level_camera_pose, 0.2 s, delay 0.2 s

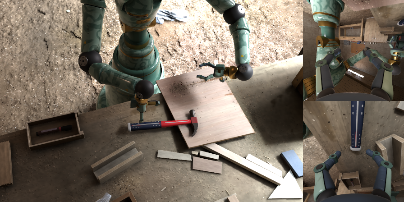R 12 1166 657, -8 100 -2, 17 0 -99, 44, tips 0 -27 96, 0 27 97. L 253 1121 842, -91 34 25, -27 0 -96, 44, tips 0 28 96, 0 -27 97. Camera 1272, 4 85 53, 100 -5 0
R503791414492600498517500401044t500500500i500500500 L563780460409534525473500404044t500500500i500500500

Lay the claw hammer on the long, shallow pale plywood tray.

R533791416503600501512500401044 L563780461409534525473500404045i500499500
